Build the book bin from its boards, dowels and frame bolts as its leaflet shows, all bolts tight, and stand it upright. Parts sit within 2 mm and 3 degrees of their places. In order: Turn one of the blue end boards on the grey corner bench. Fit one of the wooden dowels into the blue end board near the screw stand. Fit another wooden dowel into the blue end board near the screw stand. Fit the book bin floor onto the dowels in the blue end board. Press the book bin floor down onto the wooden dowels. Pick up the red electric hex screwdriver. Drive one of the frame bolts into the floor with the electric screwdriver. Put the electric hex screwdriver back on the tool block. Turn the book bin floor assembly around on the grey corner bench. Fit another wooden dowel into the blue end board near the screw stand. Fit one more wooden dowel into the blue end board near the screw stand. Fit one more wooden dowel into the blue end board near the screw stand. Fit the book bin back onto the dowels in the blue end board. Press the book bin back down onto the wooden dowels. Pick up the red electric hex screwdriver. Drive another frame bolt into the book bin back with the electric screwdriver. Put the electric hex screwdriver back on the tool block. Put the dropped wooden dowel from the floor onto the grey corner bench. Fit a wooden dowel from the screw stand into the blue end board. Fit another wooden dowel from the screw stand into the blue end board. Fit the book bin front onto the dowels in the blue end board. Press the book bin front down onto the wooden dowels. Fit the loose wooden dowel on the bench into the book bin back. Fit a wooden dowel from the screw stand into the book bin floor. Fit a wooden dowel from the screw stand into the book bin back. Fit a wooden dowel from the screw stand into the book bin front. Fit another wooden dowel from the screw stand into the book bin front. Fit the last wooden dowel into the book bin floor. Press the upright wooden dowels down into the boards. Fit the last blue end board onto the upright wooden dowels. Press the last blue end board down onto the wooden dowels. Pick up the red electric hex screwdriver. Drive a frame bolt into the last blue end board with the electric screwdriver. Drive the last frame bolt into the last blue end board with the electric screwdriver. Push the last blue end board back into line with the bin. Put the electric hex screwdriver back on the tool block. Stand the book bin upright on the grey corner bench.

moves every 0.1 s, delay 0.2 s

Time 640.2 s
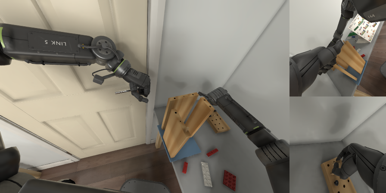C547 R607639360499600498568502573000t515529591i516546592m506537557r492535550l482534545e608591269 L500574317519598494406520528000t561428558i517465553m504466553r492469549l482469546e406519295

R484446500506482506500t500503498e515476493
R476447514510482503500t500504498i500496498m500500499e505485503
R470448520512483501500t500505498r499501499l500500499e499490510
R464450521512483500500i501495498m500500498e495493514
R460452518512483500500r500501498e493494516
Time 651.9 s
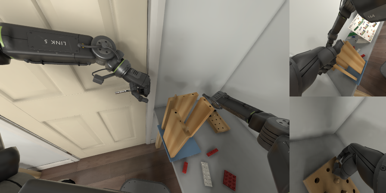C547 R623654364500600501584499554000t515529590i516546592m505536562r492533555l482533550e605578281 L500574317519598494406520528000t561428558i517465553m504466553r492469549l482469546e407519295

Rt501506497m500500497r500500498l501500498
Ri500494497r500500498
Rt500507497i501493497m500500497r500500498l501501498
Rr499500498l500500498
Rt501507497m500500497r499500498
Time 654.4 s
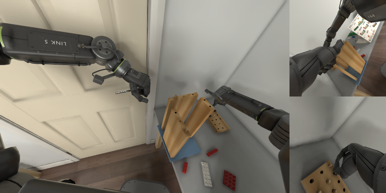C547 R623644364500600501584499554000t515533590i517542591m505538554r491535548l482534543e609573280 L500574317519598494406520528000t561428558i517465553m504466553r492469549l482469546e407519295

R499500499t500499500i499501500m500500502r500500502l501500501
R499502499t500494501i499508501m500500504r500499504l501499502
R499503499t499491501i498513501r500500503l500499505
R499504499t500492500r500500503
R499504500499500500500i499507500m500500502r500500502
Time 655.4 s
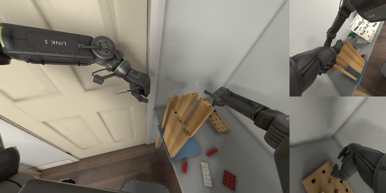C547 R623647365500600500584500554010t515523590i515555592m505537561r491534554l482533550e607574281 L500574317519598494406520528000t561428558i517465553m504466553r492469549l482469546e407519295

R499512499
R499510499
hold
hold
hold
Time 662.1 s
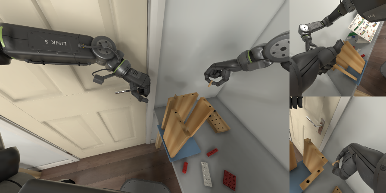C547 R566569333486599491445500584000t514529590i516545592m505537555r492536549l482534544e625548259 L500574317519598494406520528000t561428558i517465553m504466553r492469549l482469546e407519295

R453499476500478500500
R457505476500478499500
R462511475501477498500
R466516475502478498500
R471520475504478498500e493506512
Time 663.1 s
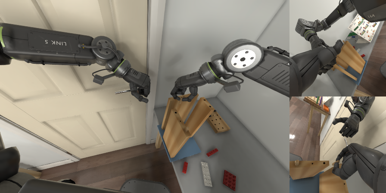C547 R533575314497600491406500533000t514529590i516545592m505537555r492536549l482534544e617549273 L500574317519598494406520528000t561428558i517465553m504466553r492469549l482469546e407519295

R497506493502495500500
hold
hold
hold
R500502499502500503500
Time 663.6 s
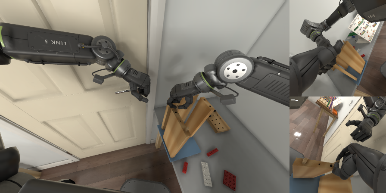C547 R531580310499600496402500521000t514529590i516545592m505537555r492536549l482534544e617551273 L500574317519598494406520528000t561428558i517465553m504466553r492469549l482469546e407519295

R501504499503500505500
R501506499503500505500
R501506498
R500505498t502504498i500497498
R499505499
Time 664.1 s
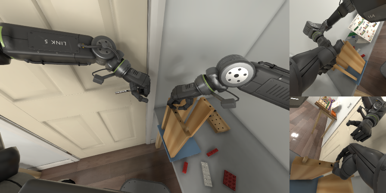C547 R531581310494600499402495520000t514529590i516545592m505537555r492536549l482534544e619552271 L500574317519598494406520528000t561428558i517465553m504466553r492469549l482469546e407519295

R499504499
R500504499
R500503499
hold
hold
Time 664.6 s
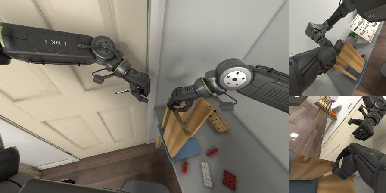C547 R531583310494600499402494520000t516529590i516545591m505537555r492536549l482534544e619554270 L500574317519598494406520528000t561428558i517465553m504466553r492469549l482469546e407519295

hold
Rt500505499i501495498
Rt501510496i502491495
R499502499t501515493i503487492
R499503499m500500499r500500499l500500499
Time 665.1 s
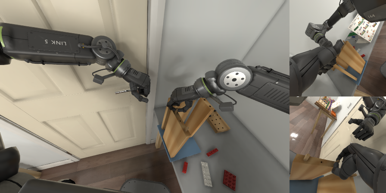C547 R531584310494600499402494520000t516529590i516545591m505537555r492536549l482534544e619554270 L500574317519598494406520528000t561428558i517465553m504466553r492469549l482469546e407519295

R499505499t501515492i503487491m500501498
R499507499r499501498
R499508499l500501499
R499509499
hold
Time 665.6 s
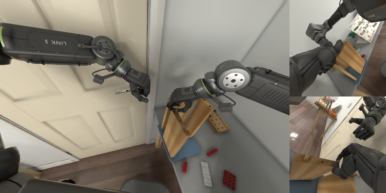C547 R531584310494600499402494520000t516529590i516545591m505538553r491536548l482535543e619554270 L500574317519598494406520528000t561428558i517465553m504466553r492469549l482469546e407519295

hold
hold
hold
R500502499t501508497i502493497
R500500499t501500500i500499500
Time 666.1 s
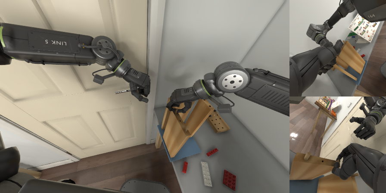C547 R531585310494600499402494520000t515529589i516545591m505538553r491536547l481535543e619555270 L500574317519598494406520528000t561428558i517465553m504466553r492469549l482469546e407519295

R499497499t500499500i500501500
R499492498t500498500i498502500
R499478498t499497500i499502500
R501466500500501500500t500497500i499503500
R510466508500508501500t499495500i498508500m500499503r500498502l500498502
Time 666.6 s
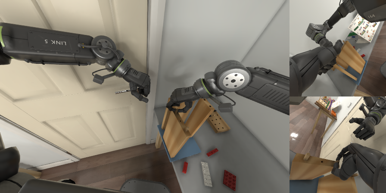C547 R531584310494600499402494520002t516527590i517546591m505538553r491536547l481535543e619554270 L500574317519598494406520528000t561428558i517465553m504466553r492469549l482469546e407519295

R521475516500515503500t499497501m500500505r500499503l500499502e508489486
R529484522500520504500t499499501i499506500m500500505r500498506l501498505
R533489524500522505500m500500505r500500504l501499502
R534492524501523505500m500499504r500500502l501498503
R534494524501523505500m500499504r500500502l501499502
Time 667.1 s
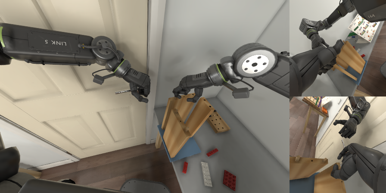C547 R536573314491600500406492534010t514523590i515554591m505538557r491535550l481534545e621550267 L500574317519598494406520528000t561428558i517465553m504466553r492469549l482469546e407519295

R534497524502522505500
R534499524502522505500
R534503523502522505500r500500502l500500501
R534506523501523504500
R534511523500523504500
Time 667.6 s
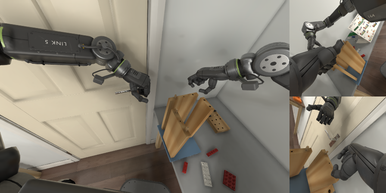C547 R552571327483598506426483565010t514523591i514556591m505537562r491534554l483532549e625551258 L500574317519598494406520528000t561428558i517465553m504466553r492469549l482469546e407519295

R534514523499523504500l500501501
R534519523499523503500
R534523522498523503500
R533527521497522502500r500499500
R532531520495522501500
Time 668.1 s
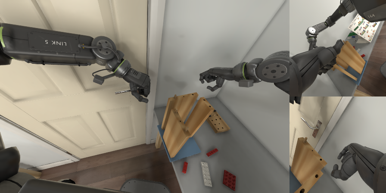C547 R567577338480597511454481587010t514523591i514556591m505537562r491534555l482533550e627553252 L500574317519598494406520528000t561428558i517465553m504466553r492469549l482469546e407519295

R531534519495522501500
R529538518494522500500e498505507
R528540517493522500500
R527541515493522499500
R526543514493522499500
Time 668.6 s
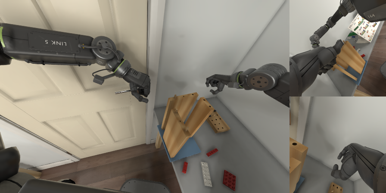C547 R582591347481598510485487598010t514523591i514556591m505537562r491533555l482533550e627556252 L500574317519598494406520528000t561428558i517465553m504466553r492469549l482469546e407519295

R525544512493522498500
R524545510493522498500
R523545509493522497500
R522546507494522496500
R520545506495522496500e490514518
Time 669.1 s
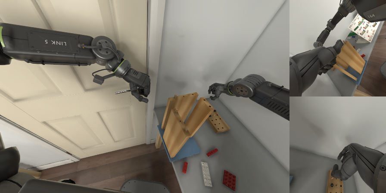C547 R594610353484599504518499598010t514523591i514556591m505537562r491533555l482533550e625560257 L500574317519598494406520528000t561428558i517465553m504466553r492469549l482469546e407519295

R519544504495523495500e489512519
R519544502496523495500
R518543501497523494500
R517542499498522493500
R514537498499519493500
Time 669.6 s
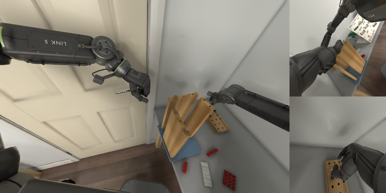C547 R602628355490599501547504588010t514523591i514556591m505537562r491533555l482533550e621565264 L500574317519598494406520528000t561428558i517465553m504466553r492469549l482469546e407519295

R511532498499517494500
R508524498500513495500
R506517498500510496500
R503509498
hold
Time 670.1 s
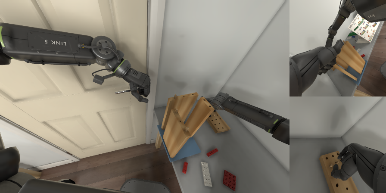C547 R609645355499600500571501571010t514523591i514556591m505537562r491533555l482533550e616573269 L500574317519598494406520528000t561428558i517465553m504466553r492469549l482469546e407519295

hold
R499500499
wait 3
R498508499
R497515499
R497517499
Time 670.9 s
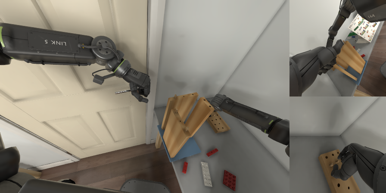C547 R610646354500600500573500568010t514523591i514556591m505537562r491533555l482533550e615574270 L500574317519598494406520528000t561428558i517465553m504466553r492469549l482469546e407519295

R498513499
R499510499
R499507499500500500500
R499504499
hold
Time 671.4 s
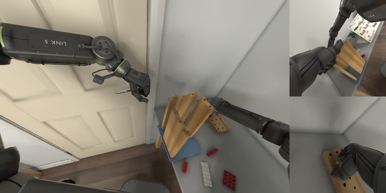C547 R609653354500600500573500568010t514523591i514556591m505537562r491533555l482533550e613577271 L500574317519598494406520528000t561428558i517465553m504466553r492469549l482469546e407519295

hold
hold
Rt500503500i500498500
Rt500505500i500495500
hold
Ri500495500
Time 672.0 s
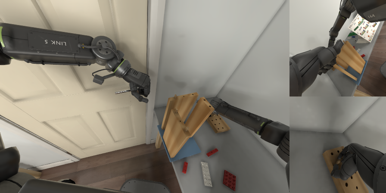C547 R609654354500600500573500568008t514525591i515555591m505537562r491533555l482533550e613578272 L500574317519598494406520528000t561428558i517465553m504466553r492469549l482469546e407519295

Ri500495500
Ri500495500
Rt500501500i500495500
Rt500503500i500495500
Rt500500499i500499499
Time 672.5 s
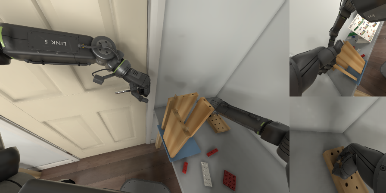C547 R609654354500600500573500568001t514528591i515548592m505537562r491533555l482533550e613578272 L500574317519598494406520528000t561428558i517465553m504466553r492469549l482469546e407519295

Rt501503498i501497498m500500499r500500499l500500499
Rt501506496i501495496m500500497r500500497l500500498
Rt501508496i501494496l501500498
Rt501507497m500500497l501500498
Rt501507497i501493496m500500497r500500498l501501498
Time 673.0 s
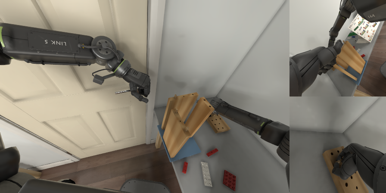C547 R609654354500600500573500568000t515529590i516546591m506537561r491533554l482533549e613578272 L500574317519598494406520528000t561428558i517465553m504466553r492469549l482469546e407519295

Rr500500498
Rm500500497r500500498l500500498
Rt501505499i501495498r500500498l500500498
Rt500503500i500497499m500500497r500500498
Rm500501498r500501498l500501498
R500497499t500502499m500501500r500501499l500501499
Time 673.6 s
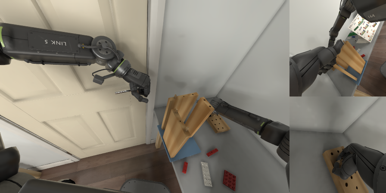C547 R609654354500600500573500568000t515530590i516546592m506537556r492533550l482534546e613578272 L500574317519598494406520528000t561428558i517465553m504466553r492469549l482469546e407519295

R500495499i501497498m500500501r500502500
R500493499r500501501l500500501
R499491499
R499490499
R499489499
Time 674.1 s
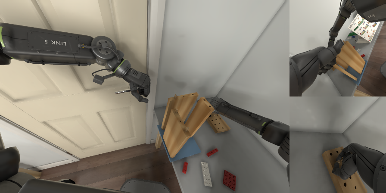C547 R609653354500600500573500568000t514529590i516546592m506537555r492535550l482534545e613578272 L500574317519598494406520528000t561428558i517465553m504466553r492469549l482469546e407519295

R499488499e502492501
R500486499
R500484499
R500483499
R499488499t501503499
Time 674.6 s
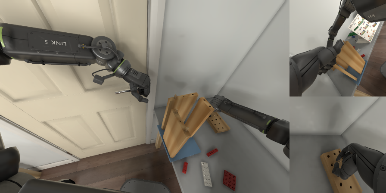C547 R609648354500600500573500568000t514529590i516546592m506537555r492535550l482534545e615575271 L500574317519598494406520528000t561428558i517465553m504466553r492469549l482469546e407519295

R499493499i500496498
Rt501504498r500500499
Rl501500499
hold
R500497499499499500500
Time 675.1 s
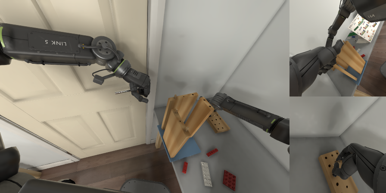C547 R609644354500600500573500568000t515529590i516546592m506537555r492535550l482534545e616573270 L500574317519598494406520528000t561428558i517465553m504466553r492469549l482469546e407519295

R500487499498493501500
R500476500496486501500
R500468499495481501500
R499464498495478501500
R500464497495478501500
